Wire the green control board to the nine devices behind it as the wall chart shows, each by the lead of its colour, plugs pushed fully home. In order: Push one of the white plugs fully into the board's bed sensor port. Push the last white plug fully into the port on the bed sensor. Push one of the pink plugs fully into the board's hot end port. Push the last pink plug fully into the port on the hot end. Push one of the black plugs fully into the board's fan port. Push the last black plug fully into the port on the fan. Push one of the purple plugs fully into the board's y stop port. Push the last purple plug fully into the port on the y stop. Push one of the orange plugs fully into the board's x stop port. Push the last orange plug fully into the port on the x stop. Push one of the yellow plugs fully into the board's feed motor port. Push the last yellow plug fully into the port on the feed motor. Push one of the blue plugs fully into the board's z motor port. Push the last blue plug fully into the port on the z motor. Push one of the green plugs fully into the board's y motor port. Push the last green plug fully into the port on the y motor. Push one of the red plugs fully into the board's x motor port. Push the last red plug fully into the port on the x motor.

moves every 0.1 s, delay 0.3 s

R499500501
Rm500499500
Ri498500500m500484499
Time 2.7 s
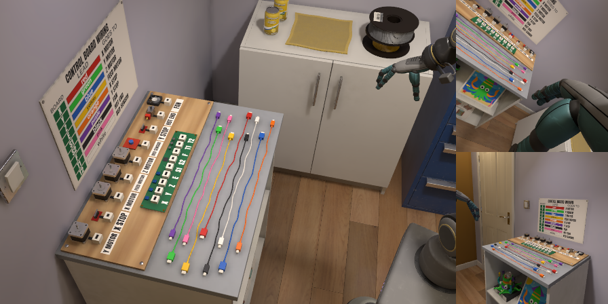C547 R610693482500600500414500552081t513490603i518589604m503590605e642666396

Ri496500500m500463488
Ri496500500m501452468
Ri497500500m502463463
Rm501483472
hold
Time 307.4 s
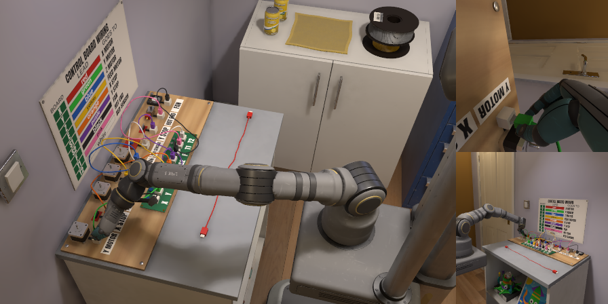C547 R412761419436575515474497403005t513527604i513552606m506537555e515698409

R500503501499502500500t502511497i502488496m500500498e500502497
R500502501t503512497i502487496e500502495
hold
Rt503512496
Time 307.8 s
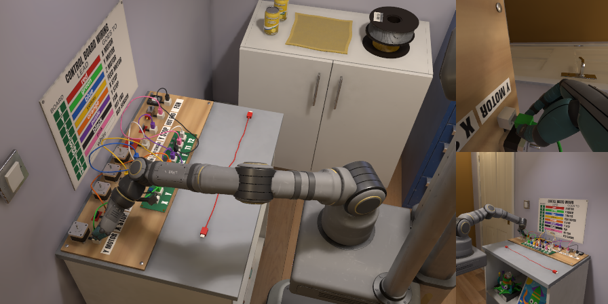C547 R412761419435575511479495402005t512528604i513552606m506537554e514700411

hold
hold
R500503501498504500500t503513496i502486495
R500504501497507500500
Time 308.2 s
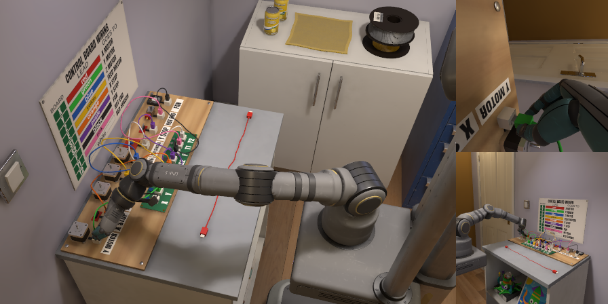C547 R412761419435575511478495403004t513528604i513552606m506537553e514700410

R500504502496508500500i502485495
R500505502497506500500
R500505502497502500500
R500505502498498500500
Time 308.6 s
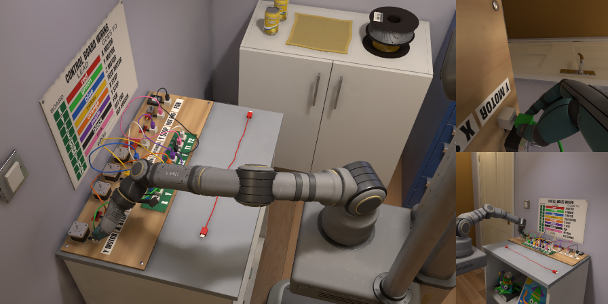C547 R413761419435575513473493404004t513528604i513552605m506537553e515699409

R500505502498497500500
hold
hold
hold
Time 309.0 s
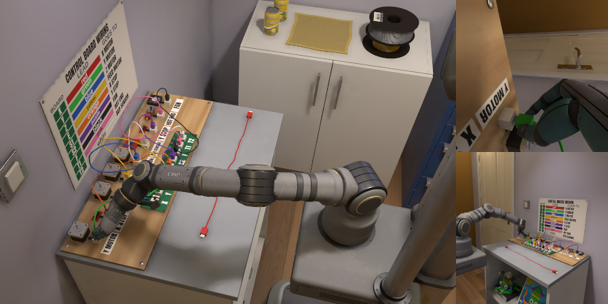C547 R413762419435575511472490404004t512528604i513552606m506537553e515699410

hold
hold
hold
R499505501501502499500t505514496
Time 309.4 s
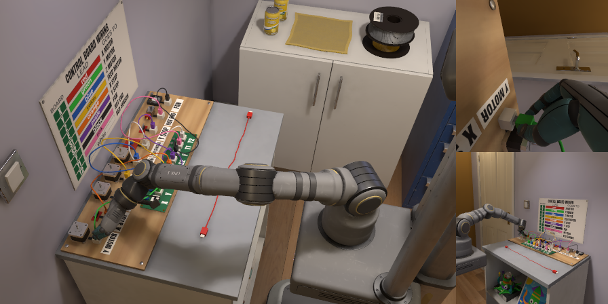C547 R413762419434575510473489404004t512528604i513552606m506537553e514699410

R498505501501503499500
R498506501501504499500
R499506501500504499500t505514495
R499506501500500499500
R500506501500497499500
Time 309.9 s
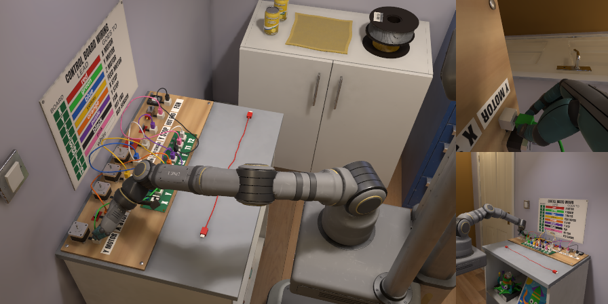C547 R412762419435575512471490405004t513528604i513552606m506537553e515699410

R500506502500496499500
hold
hold
hold
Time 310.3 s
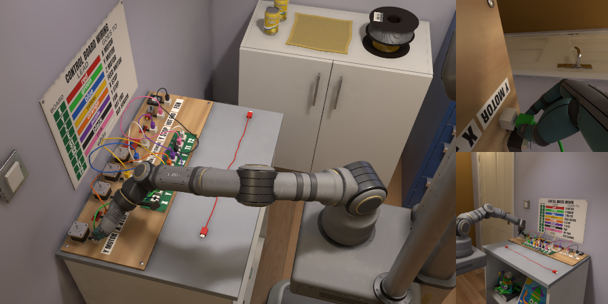C547 R413762419435575511472490405004t513528604i513552606m506537553e514699410

hold
R499507501501499499500t506519492i504479491
R498509500502498499500t505521491i504478490
R498510500
R498511501t506521492
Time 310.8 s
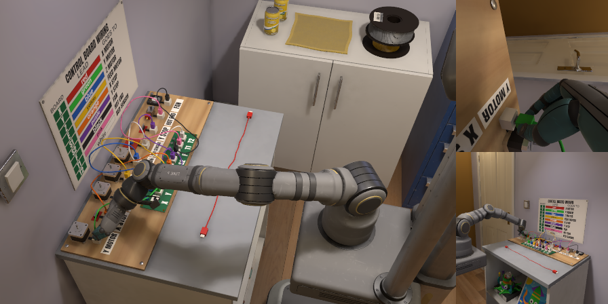C547 R413762419435575510473490404004t513529604i513552606m506537553e514700411

Ri503477490
R500507501
hold
Ri504478491
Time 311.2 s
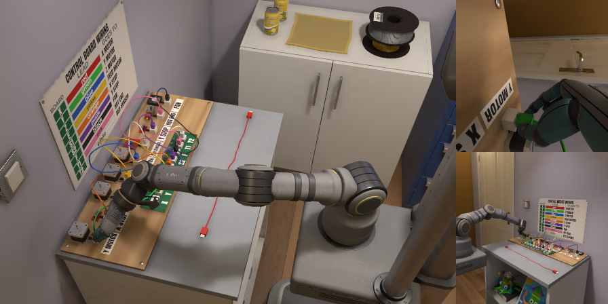C547 R412763419435575511475491404003t513529604i515552605m506537553e514701411

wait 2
R499503500503498499500t507519493i503480492
R499501499506496498500t506513496i502485495
R499501499506496498500t502505499i501495499
Rt499500500i500501500
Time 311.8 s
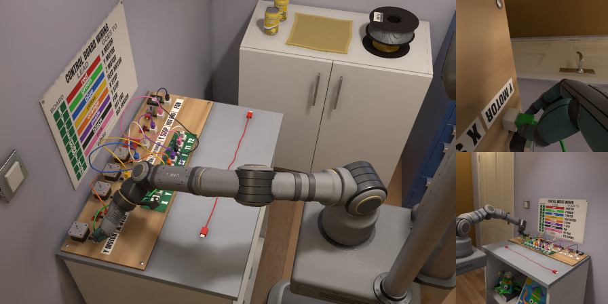C547 R412763419435575511475493403004t512529604i513552605m506537553e514701411

R500502500502498499500t499499500i500502500
Ri500502500
R500500500t500499500i500502500
Rt500500499
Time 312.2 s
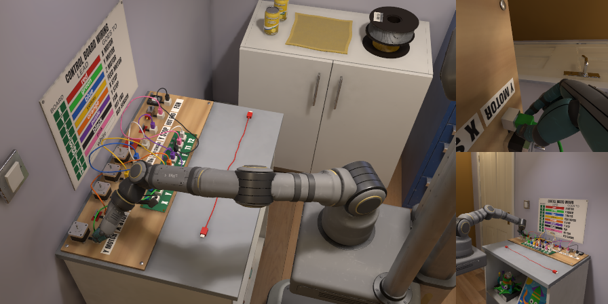C547 R412763419435575512478497402007t512526604i513554606m506537553e514701410

Rt500500499i500500499
R501497500i500499500
R510487498499501500500
R519474496498502499500t500496500i500504501m500500501
R523466496493506496500t501495500i500504500m500499505
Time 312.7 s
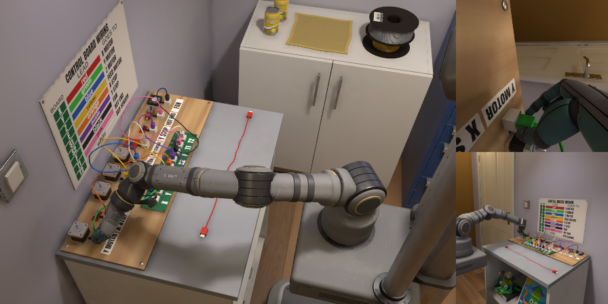C547 R412763419436576512479498402009t512525604i514555605m506537553e514701411

R523464498489510493500m500499506
R521466502485513490500i499501500m499499506
R520466504483514489500t500499501m499500505
R521468506482514489500
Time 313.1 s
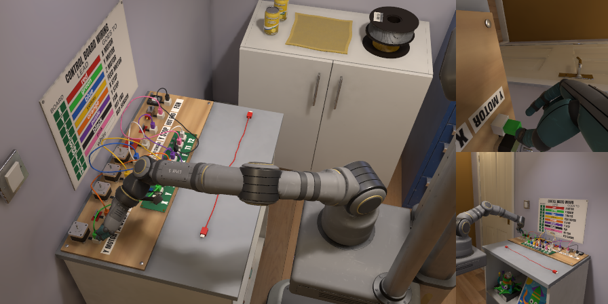C547 R419754417439579511472492404014t513521604i514558605m506536558e518692406

R523470508482514489500
R526474509482514489500
R529478509482514489500e517476499
R532484510482515488500
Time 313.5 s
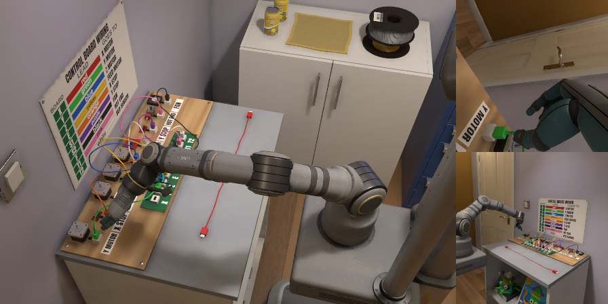C547 R426744419450587504456478413015t513520605i513559606m505536562e522683406

R534489511482515488500
R535493511482515488500
R536496511482514489500
R537498511482514489500
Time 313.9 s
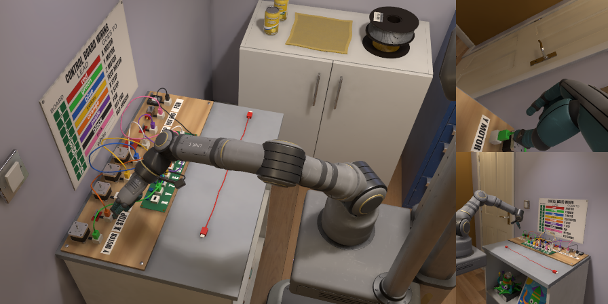C547 R436739421461592493440469427015t513520605i513559606m505536562e528675406

R537499511482514489500
R537500512482515489500
R537500512482515488500
R537500512482514488500e516486506
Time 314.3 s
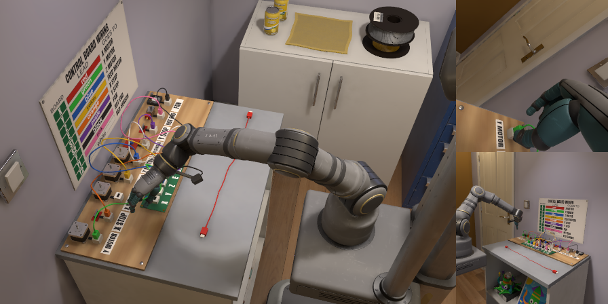C547 R446739424468593482427464442015t513520605i513559606m505536562e533668407

R536500511482514488500e516487506
R536500512483514489500e516487507
R536501512483515489500e516487508
R537503512482515489500
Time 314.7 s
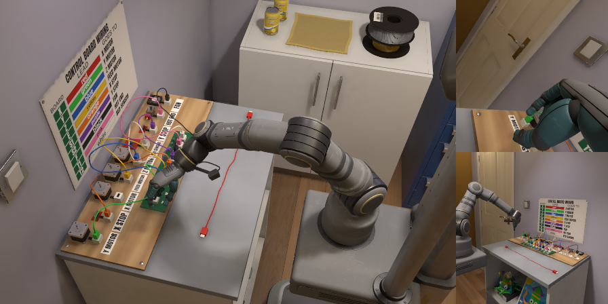C547 R458739427476592469415464462015t513520605i513559606m505536562e539664410

R536506511482514489500
R535511511482514489500
R532516510482514488500
R528523509482515488500
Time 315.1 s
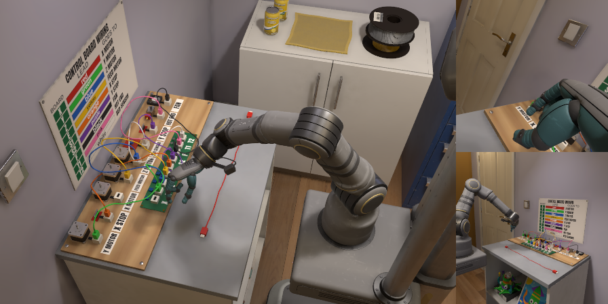C547 R470739430480587455407469483015t513520605i513559606m505536562e544660412

R523529508482515488500
R517534507483515489500
R513537506483514489500
R510538505483514489500
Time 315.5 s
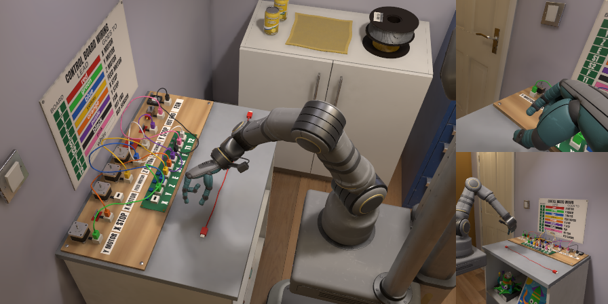C547 R480746432482578440402481506015t513520605i513559606m505536562e543660415

R509538504483514489500e469527506
R508536503486511492500
R507533502491508494500
R505523502
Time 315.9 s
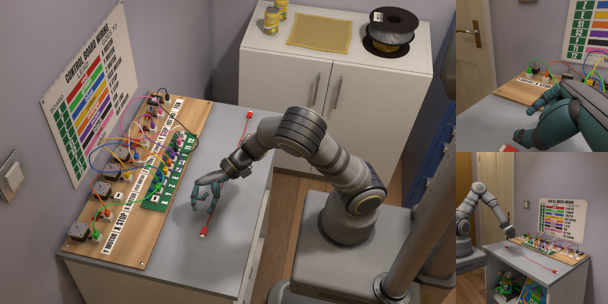C547 R483756433480569430402493521015t513520605i513559606m505536562e534667417

hold
R501505501
hold
hold
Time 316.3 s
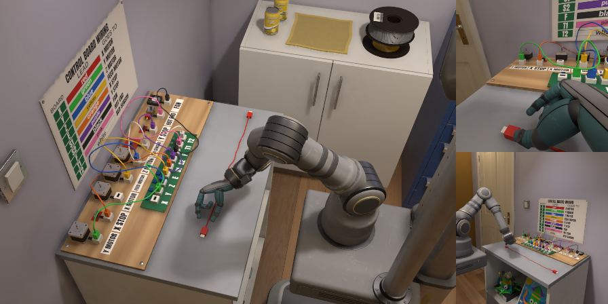C547 R485765433479564426404500528015t513520605i513559606m505536562e528673419

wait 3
R498505493
R497510486
R496517484499500500500
R497521486
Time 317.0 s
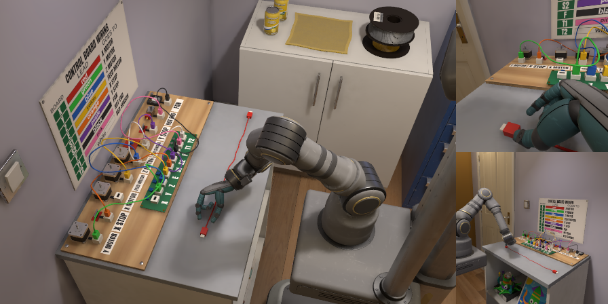C547 R485765433479565427404500528015t513520605i513559606m505536562e527673418

R498517492
hold
hold
Rt500504500i500496500
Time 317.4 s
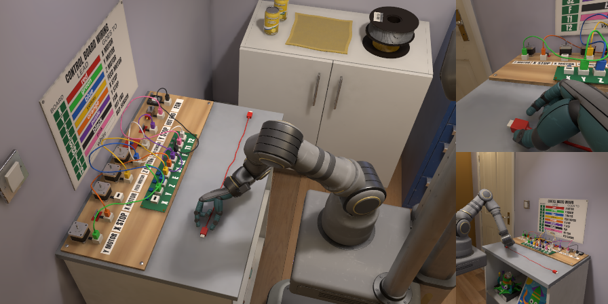C547 R484770429479564426404500528015t513520605i513559606m505536562e525677418

R500502499500500500500t499506500i500493500
hold
Rt499506499i500492499
Rt499506499i500491499
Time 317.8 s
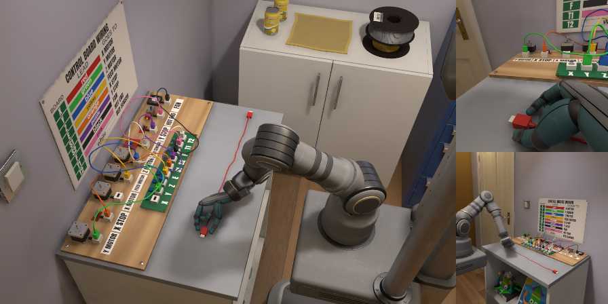C547 R483771428478564426404500528012t514522605i513557606m505536562e524677418

hold
R501502500t499503499i500494498
Rt500507498i501491497m500500498
Rt500511496i501487495m500500497
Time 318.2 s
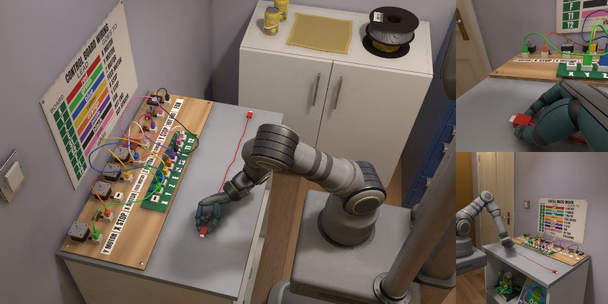C547 R483771428478564426404499528006t514526605i513552606m505536562e524677418

hold
Rt500512497i502487496m500500497
hold
hold
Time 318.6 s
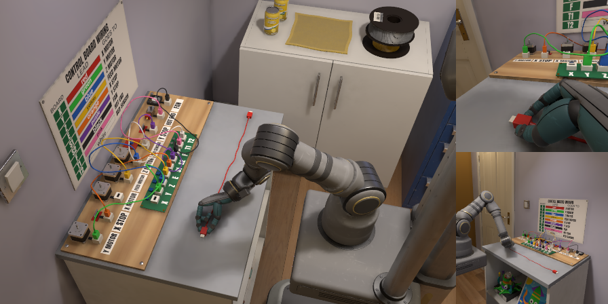C547 R483771428478564426404499528005t513526604i513551606m505537559e524677418

R500488500502499500500t500511497m500500497
R498474500504497501500e517480492
R497465501508493505500t500509497i501489496
R496465502512489507500t500506498i500492497m500500498
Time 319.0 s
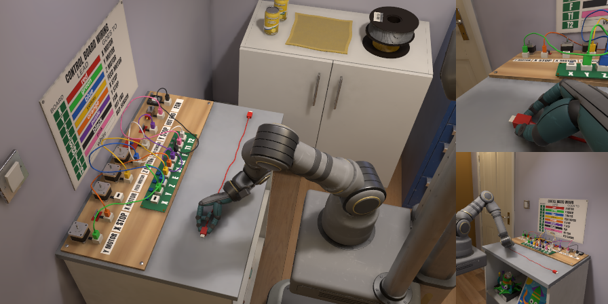C547 R483771428478564426404500528005t514527605i514551606m505537557e524677418

R495468503515487509500t500505499i500494498m500501499
R494470503517485510500m500501500
R493471503517485511500t501507498m500500501
R493471503518484511500
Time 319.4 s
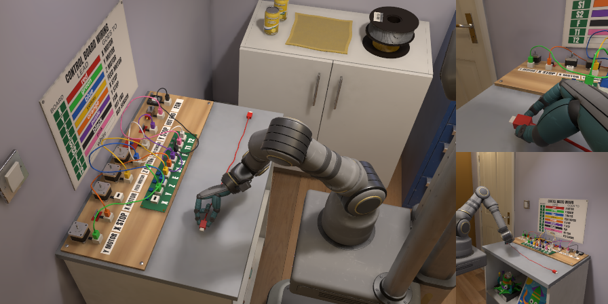C547 R482761429481571432402491518006t513525605i513551606m505537554e531669415

R492472504518484511500
R492472504518484511500e518488496
R491473505517485511500
R489474506517485511500
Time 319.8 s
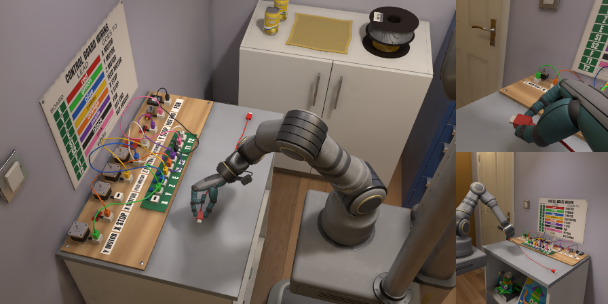C547 R480751430483582445403477496006t514526604i513551606m505537555e538663414

R487476507517485511500
R485478508518485511500
R483481510518485510500
R481484511518485510500
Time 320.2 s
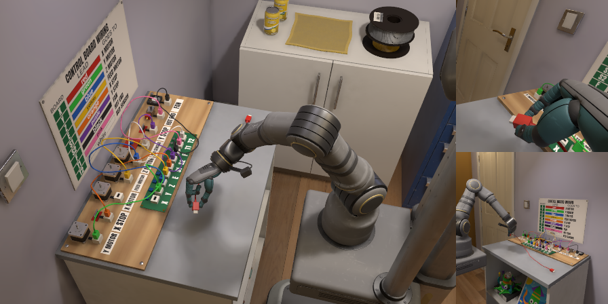C547 R477744432480589459409468475006t514526604i513551606m505537555e543660413

R479488512518484511500
R478492513518484511500m500500501
R478495514518485511500t500507498i501493498
R477497514518485511500t500508498i502491498m500501500
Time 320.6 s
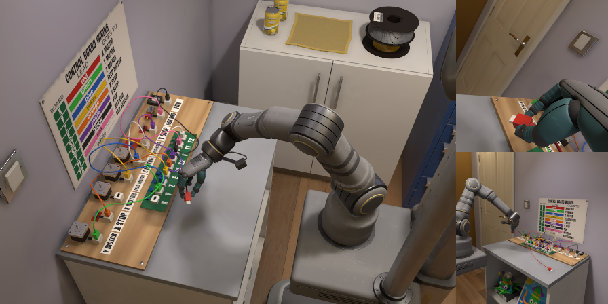C547 R471739436477593471417466456006t514526604i513551606m505537555e542661413

R477498514518485511500t500509498i502490497m500501498
R477500514518485511500t500511497i502489496
R477501514517485511500t500512497i501489496m500500498
R477501514517485511500i501489496e482515501
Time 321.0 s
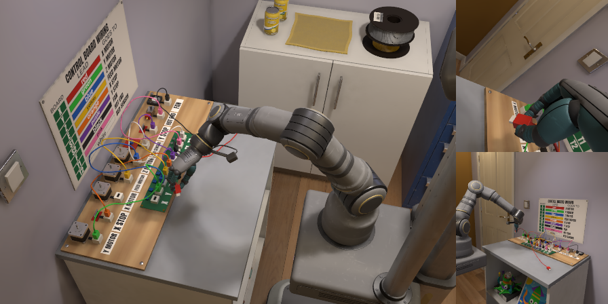C547 R464738440469594486430467437006t514526605i514551606m505538555e538664413

R478502514518485511500t501513496m500500499
R479505513518485511500t501512496
R480509513518485511500
R482514512518485511500
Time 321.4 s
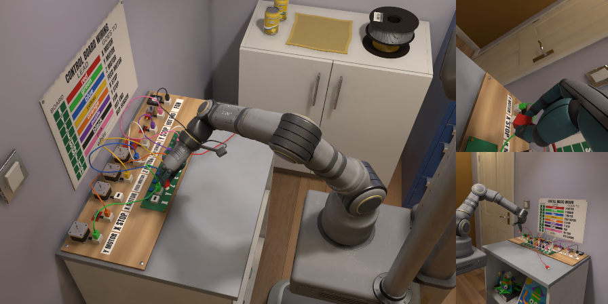C547 R457738445460592497445474420006t513526605i513550605m505538553e532668414

R484518510518485511500
R488523508518485511500t501510497i502490497
R492530506516486510500t500509498i501491498
R495536504514488509500t500506499i501495499
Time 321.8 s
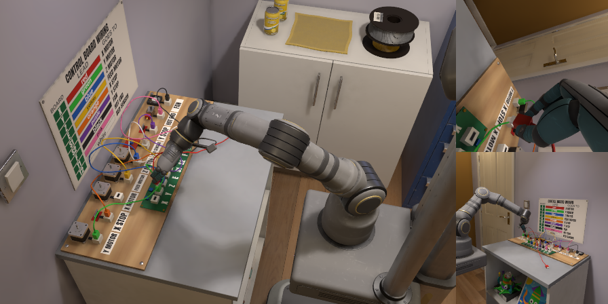C547 R450743449448585508464487408006t513526604i513551606m505538553e527673415

R498539502509492506500i501494498m500499501
R499538501m500499502
R500528501
hold
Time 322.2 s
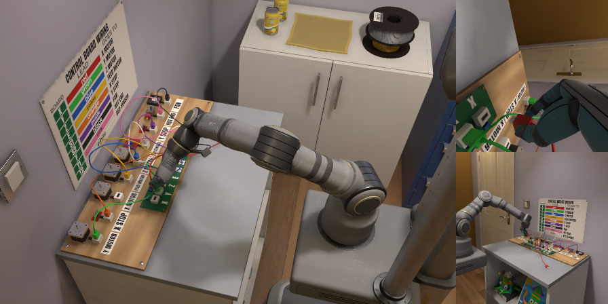C547 R448752451440579513476497403006t513526605i513551606m505538553e523678416

R501506501501500500500
hold
hold
hold
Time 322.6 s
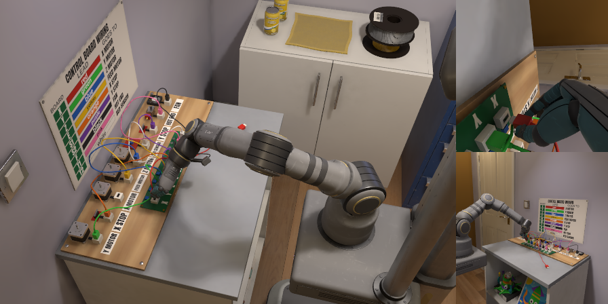C547 R448759451439578513477499403006t513526605i513551606m505537555e521682417

R500502500501501500500
R501504499502503500500t501507498m500500501
R501506499501504501500
R501506500499504501500t500507498i501492498
R500505500497507501500i501492498
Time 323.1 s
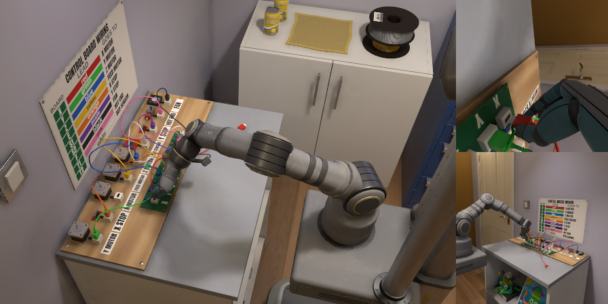C547 R448759451439578515476500403006t513526605i513551606m505537555e521681417

R500504500496510501500e501500495
R500503501496503501500
R500503503497494501500t501508498i501490497m500501499
R500503504498493501500t502509498i502489497m500501498
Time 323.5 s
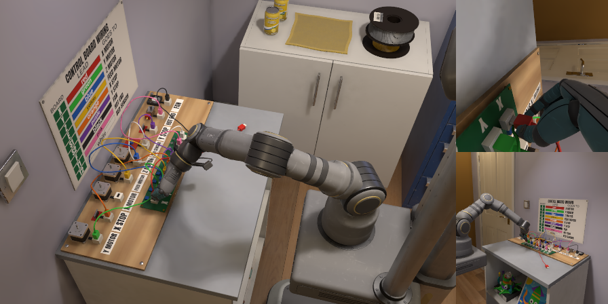C547 R448761450439577518470498405005t512526604i513552606m505537556e522681416

R500503502498498500500t502511497i502488496
R500503501498502500500t502512497i502486496m500500498
Rt502513496i502485495
hold
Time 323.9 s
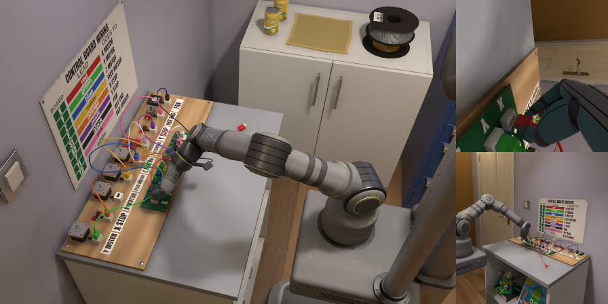C547 R448761451437577514473495404005t511527604i513552606m505538554e521683417

Rt503513496i503485495
hold
hold
hold
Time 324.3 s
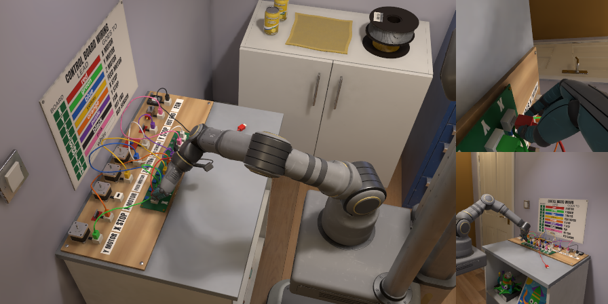C547 R448761451438577514471494404005t510527604i513551606m505538553e521682417

hold
R500503502498506500500t503513496i501484494
R501504502496510500500t504514496i502483494
R501504502495512500500
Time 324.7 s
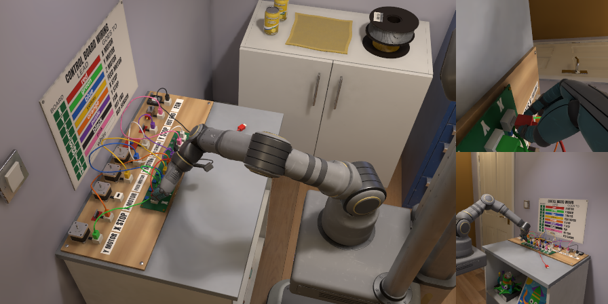C547 R448761451438577514471494404004t511528604i514551606m505537553e521682417

R500504502496509501500
R500505502496504501500
R500505503497499501500
R501505503498497500500
